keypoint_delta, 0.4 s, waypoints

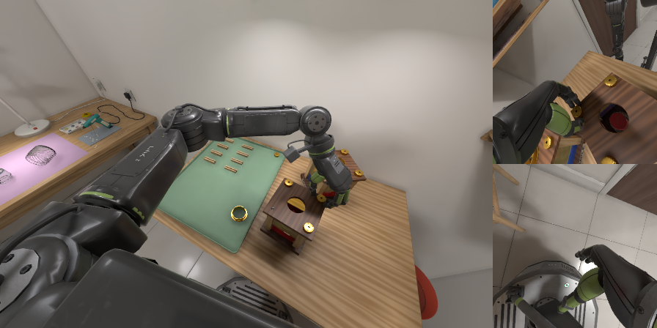R 267 980 -258, -37 77 52, 52 64 -57, 96, tips 15 -12 123, 21 106 124, 4 106 125, -13 107 122, -28 104 102. L 211 409 242, -1 100 0, -70 -1 71, 29, tips 16 -25 124, 24 -68 125, 6 -70 125, -10 -40 59, -21 -39 54. Base. Head 19 48. Camera 1425, 0 74 67, 100 0 0

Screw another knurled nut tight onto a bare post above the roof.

R500500500i500500500r500500500 L499499499482501470519501527t500501500i500499500m500501500r500499505l500499504 B500499500
